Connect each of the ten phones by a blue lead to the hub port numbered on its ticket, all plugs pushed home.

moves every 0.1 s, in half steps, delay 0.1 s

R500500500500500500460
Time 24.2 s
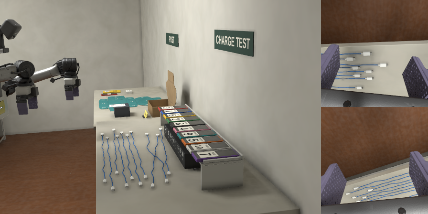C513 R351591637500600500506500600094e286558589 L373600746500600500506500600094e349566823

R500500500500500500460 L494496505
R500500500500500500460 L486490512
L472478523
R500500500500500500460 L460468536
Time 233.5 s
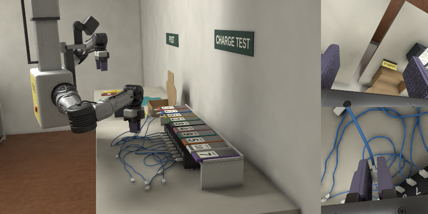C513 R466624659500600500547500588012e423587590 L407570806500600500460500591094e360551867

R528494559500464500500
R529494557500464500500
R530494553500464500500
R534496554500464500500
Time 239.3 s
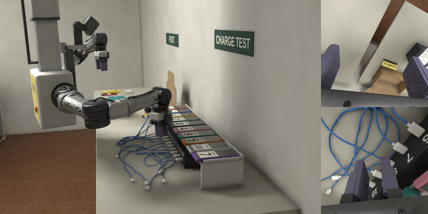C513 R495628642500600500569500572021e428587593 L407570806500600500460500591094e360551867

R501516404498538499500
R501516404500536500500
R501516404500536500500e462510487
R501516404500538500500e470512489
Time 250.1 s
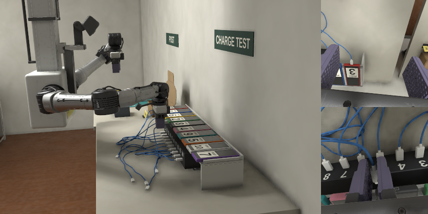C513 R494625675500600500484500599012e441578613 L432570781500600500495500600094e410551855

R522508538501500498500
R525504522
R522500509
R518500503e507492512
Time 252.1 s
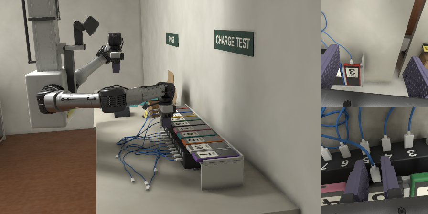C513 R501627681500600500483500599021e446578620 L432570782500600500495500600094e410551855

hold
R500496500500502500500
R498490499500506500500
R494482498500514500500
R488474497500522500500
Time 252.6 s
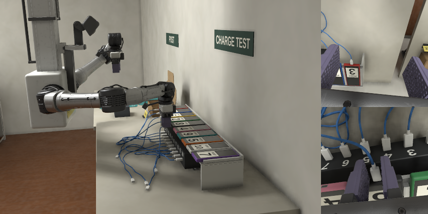C513 R500625681500600500487500599021e445577620 L432570782500600500495500600094e410551855

R483472495500528500500
R477476493500532500500
R470486489500536500500
R463498485500536500500
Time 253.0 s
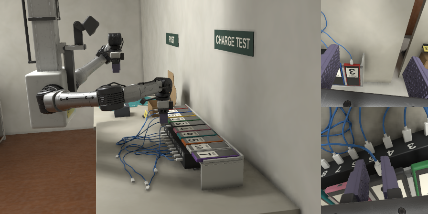C513 R496620679501600500509500600021e443575616 L432570782500600500495500600094e410551855

R458506481500536500500e476494468
R456512481500536500500
R456514481499538502500
R456516481499538502500
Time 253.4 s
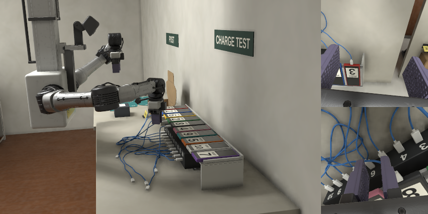C513 R487621675501600500536500593021e437575609 L432570781500600500495500600094e410551855

R456516481500536500500
R454516480502536501500
R456514479502536501500
R456514479500536500500
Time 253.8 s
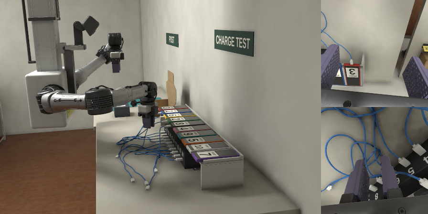C513 R477625671500600500560500580021e431576602 L432570782500600500495500600094e410551855

R456514481500536500500
R456514481499536502500e471502472
R456514481499536502500e469500472
R456514481500538500500
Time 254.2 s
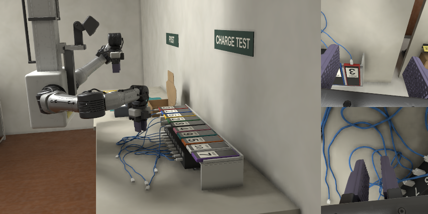C513 R467628667500600500580500560021e425577596 L432570782500600500495500600094e409551855

R454516480500538500500
R454516478500536500500
R456516479500536500500
R456514481500536500500
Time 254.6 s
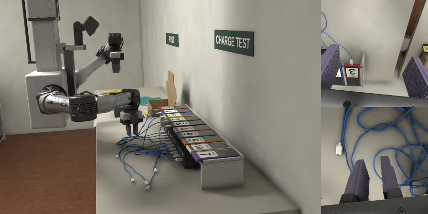C513 R457631662500600500593500536021e417580590 L432570782500600500495500600094e410551855

R456514481499536502500
R456514481499536502500
R458514481500534500500
R463514483500530500500
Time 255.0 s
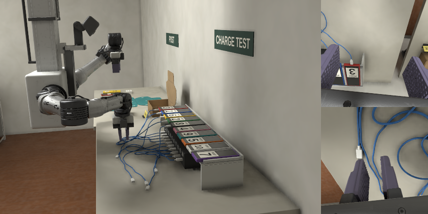C513 R448634658500600500600500509021e409582585 L432570782500600500495500600094e410551855

R470510487500524500500
R479506492500516500500
R489504495500510500500
hold
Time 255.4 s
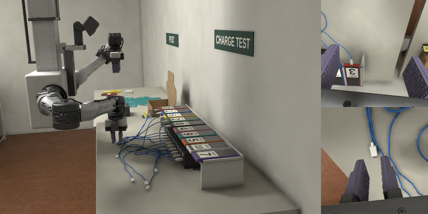C513 R442636655500600500600500493021e405583583 L432570782500600500495500600094e410551855

hold
hold
R500512500
R500526500
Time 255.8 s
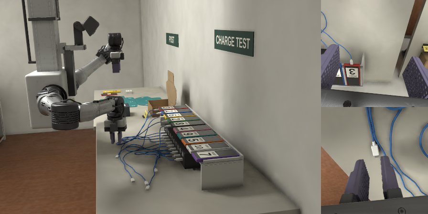C513 R442637655500600500600500492021e405584583 L432570782500600500495500600094e410551855

R499542502e507506504
R501550502
R502548501
R500540500
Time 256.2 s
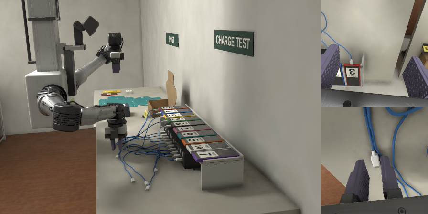C513 R442647655500600500600500492021e406586583 L432570782500600500495500600094e410551855

R500532500
R500524500
R500514500
hold
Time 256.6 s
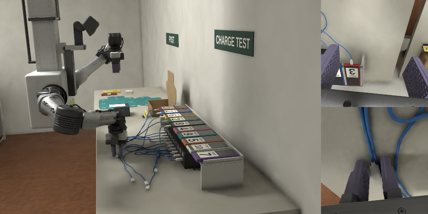C513 R442652655500600500600500492021e407588584 L432570782500600500495500600094e410551855

hold
hold
R500500500500500500479
hold
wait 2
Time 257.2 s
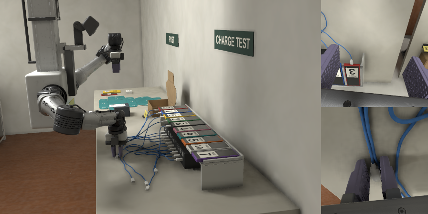C513 R442653655500600500600500492013e407588584 L432570782500600500495500600094e410551855

hold
hold
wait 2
R500486500
R500472500500498500500
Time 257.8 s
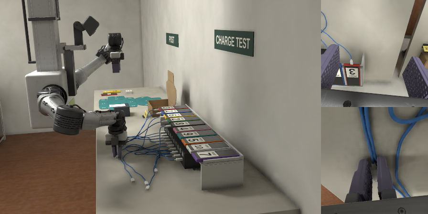C513 R442651655500600500600500492012e407588584 L432570782500600500495500600094e410551855

R505466497500492500500
R513466498500484500500
R521468498499476502500
R528472498500468500500
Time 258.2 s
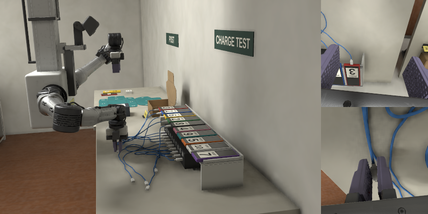C513 R444644655500600500600500504012e407586584 L432570782500600500495500600094e410551855

R532476497500464500500
R532478497500464500500
R532476499500464500500e514484508
R532476497500464500500e516482511
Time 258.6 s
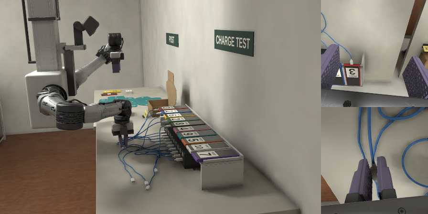C513 R451639655500600500595500530012e410583585 L432570782500600500495500600094e410551855

R534476498500464500500
R534478498500464500500
R532478497500464500500
R532478497501464498500
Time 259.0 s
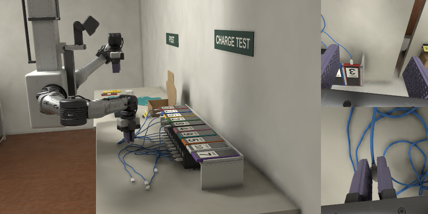C513 R459634654500600500583500555012e413581587 L432570782500600500495500600094e410551855

R532480497499464498500
R532482497498464499500
R532482497500464500500
R535482496500464500500
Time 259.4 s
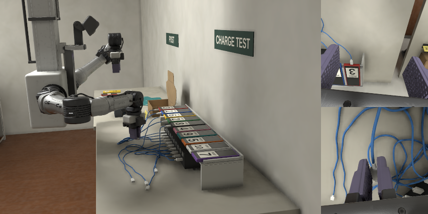C513 R466630653500600500565500576012e416579589 L432570782500600500495500600094e410551855

R535484494500464500500
R537486494500464500500
R539486495500464500500e517486513
R539488495500462500500
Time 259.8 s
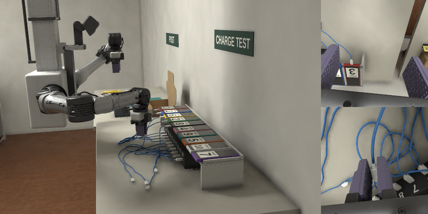C513 R474627652500600500542500591012e419578591 L432570782500600500495500600094e410551855

R540488493500462500500
R539492495500464500500
R539492495498464499500
R540494493499464498500
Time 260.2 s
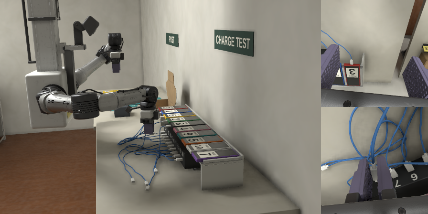C513 R482624651500600500516500599012e423577595 L432570782500600500495500600094e410551855

R540494493501464498500
R538494492500466500500
R533496493500470500500
R529498494500474500500
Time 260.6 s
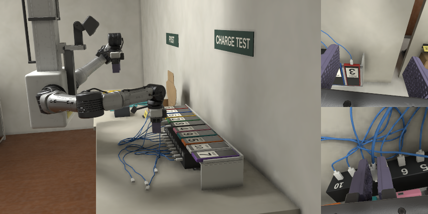C513 R491623649501600500490500600012e427577598 L432570782500600500495500600094e410551855

R527500493500484500500
R528502492
R516502494
hold
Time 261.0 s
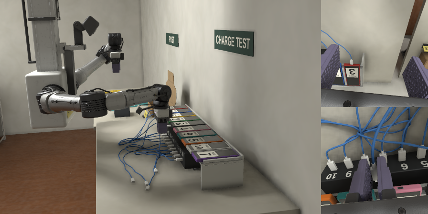C513 R496623648500600500483500599012e429577600 L432570782500600500495500600094e410551855

R500500500
hold
R501500502
R505502512
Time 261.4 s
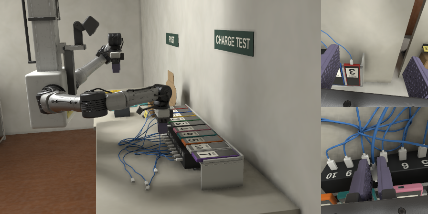C513 R496624648501600500483500599012e429577600 L432570781500600500495500600094e410551855

R509506526
R513508541e526494526
R517510549
R522506538
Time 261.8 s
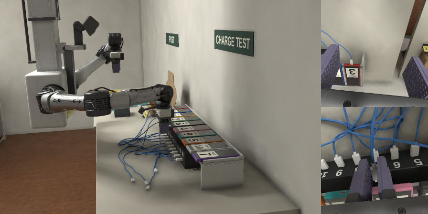C513 R499625656500600500483500599012e434577605 L432570782500600500495500600094e410551855

R525504520
R522500509
R518500503
R516500503
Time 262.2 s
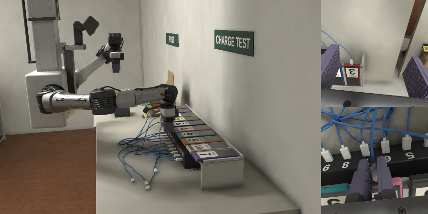C513 R503625659500600500483500599012e438577609 L432570781500600500495500600094e410551855

R522500502
R528500504
R530500505
R526500504
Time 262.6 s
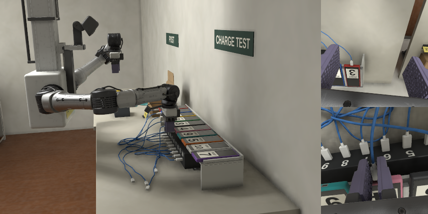C513 R504626659498600500483500599012e440577612 L431570781500600500495500600094e410551855

R520500502
R510500501
R500500500
R498500499
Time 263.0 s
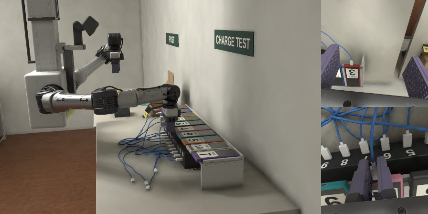C513 R505626659499600500483500599012e439578611 L432570782500600500495500600094e409551855

hold
hold
hold
hold
R498498499
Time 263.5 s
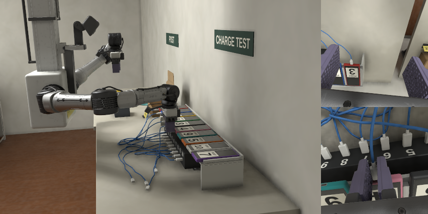C513 R504626659500600500483500599012e439578610 L432570782500600500495500600094e410551855

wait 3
R500498500500500500510
R500498500500500500509
hold
hold
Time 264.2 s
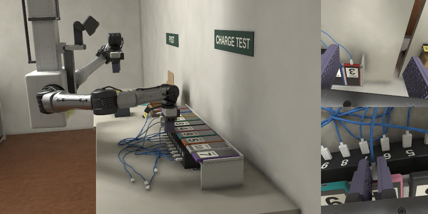C513 R504626659500600500483500599012e439578610 L432570782500600500495500600094e410551855

hold
hold
R500500500500502500500
R498496499500506500500
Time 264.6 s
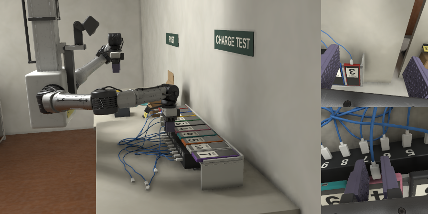C513 R504625659500600500484500599021e439578610 L432570782500600500495500600094e410551855

R496488499500510500500
R493478496500518500500
R489474495500524500500e492480493
R486476490500530500500
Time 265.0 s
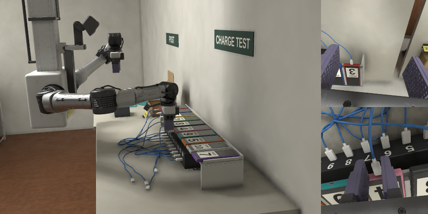C513 R503621658500600500496500600021e437575609 L432570782500600500495500600094e410551855

R486480483500534500500
R487490473500538500500
R487500467500538500500
R486510462500536500500
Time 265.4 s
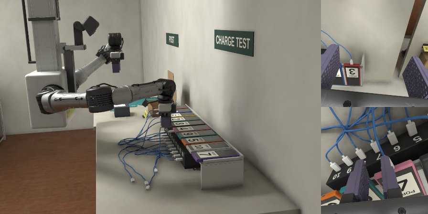C513 R500619653501600500523500597021e434574605 L432570782500600500495500600094e410551855

R488516457500536500500
R488518457499536502500
R488518457499538502500
R488518457500538500500
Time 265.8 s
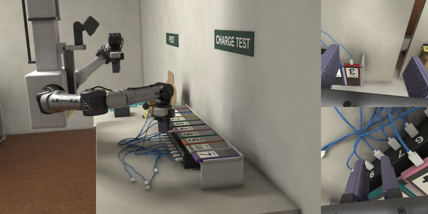C513 R497622644500600500550500587021e429576599 L432570782500600500495500600094e410551855

R486518456500536500500e472504475
R486518456500536500500e475504478
R488516457500538500500e473508477
R488518457500538500500e477508481
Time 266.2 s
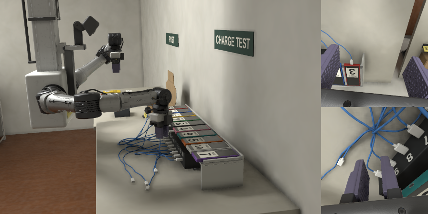C513 R494626634500600500572500570021e423578594 L432570781500600500495500600094e410551855

R488518457500536500500e473506479
R488516457500536500500
R487516459500536500500
R488518457500536500500
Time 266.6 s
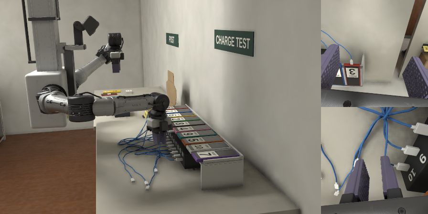C513 R491630625500600500588500547021e418580590 L432570782500600500495500600094e410551855

R488518457500538500500
R488516457500538500500
R487516459500536500500
R489516461500532500500
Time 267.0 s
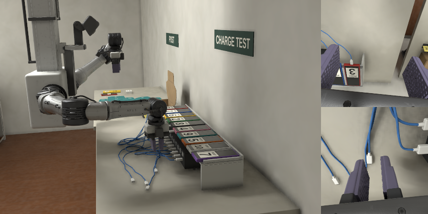C513 R489634615500600500598500521021e412582587 L432570782500600500495500600094e410551855

R491514468500528500500
R492508477500520500500
R496504486500512500500
R498502493498506499500
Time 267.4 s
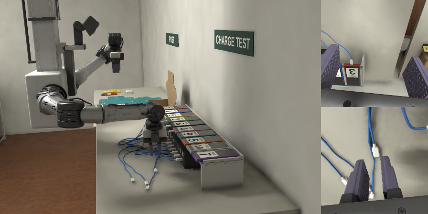C513 R487636610500600500600500505021e410583585 L432570782500600500495500600094e410551855

hold
R500500500500500500500
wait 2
R499500498 B500500501
R493500494500502500500 B500500503
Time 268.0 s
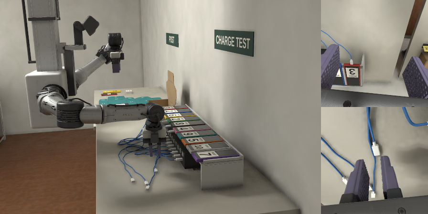C513 R487636610500600500600500504021e409583585 L432570782500600500495500600094e409551855

R489500488 B500500506
R486500483500502500500 B500500508
R485500481500504500500 B500500510
R482500478500506500500 B500500512
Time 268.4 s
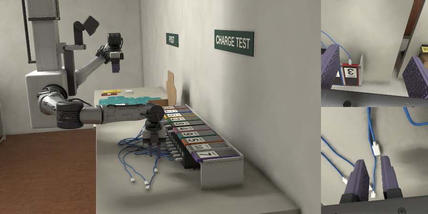C513 R487636609500600500600500504021e409583584 L431570783500600500493500600094e406551857

R476500474500506500500 B500500514
R473500471500506500500 B500500515
R470500468500506500500 B500500517
R469500464500508500500 B500500519
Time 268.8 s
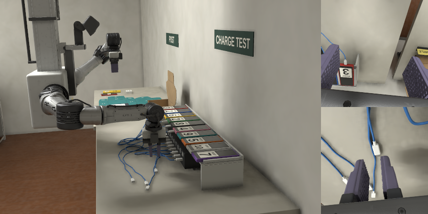C513 R487636609500600500600500504021e409584584 L428570786500600500489500599094e400551859

R467500463500508500500 B500500520
R464500460500508500500 B500500521
R463500458499510502500 B500500522
R461500457499510502500 B500500523
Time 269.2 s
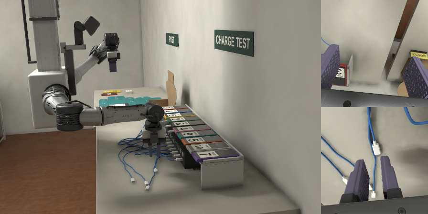C513 R487636609500600500600500504021e409585583 L424570791500600500482500598094e392551862

R461500457500510500500 B500500524
R459500456500510500500 B500500524
R459500456500510500500 B500500524
R461500455500508500500 B500500523
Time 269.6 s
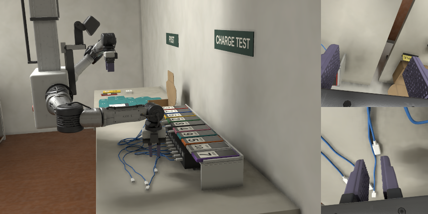C513 R486636609500600500600500503021e409587583 L419570796500600500475500597094e382551864

R463500456500508500500 B500500523
R463500458500510500500 B500500523
R464502460500510500500e455512489 B500500522
R465502463500508500500e457514489 B500500521
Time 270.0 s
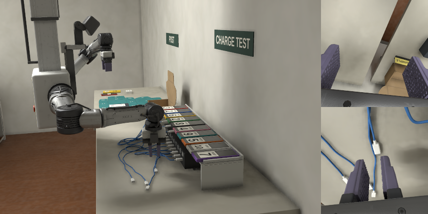C513 R487636609500600500600500503021e409589584 L414570801500600500469500595094e372551866

R467500465500508500500e461516491 B500500519
R470498466500508500500e464508489 B500500518
R474500469500506500500e467508492 B500500516
R475500472499506502500 B500500515
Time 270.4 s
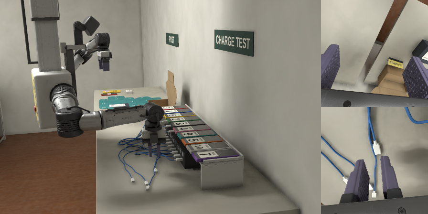C513 R487636609500600500600500503021e408591585 L410570804500600500463500593094e364551867

R480500477500506500500 B500500513
R483500480 B500500511
R486500483500502500500 B500500509
R489500488500502500500 B500500506
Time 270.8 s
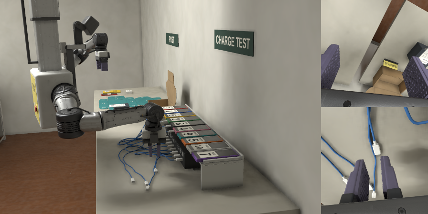C513 R487636609500600500600500504021e408592585 L407570806500600500460500592094e359551867

R493500494500502500500 B500500504
R497500495
R499500498
hold
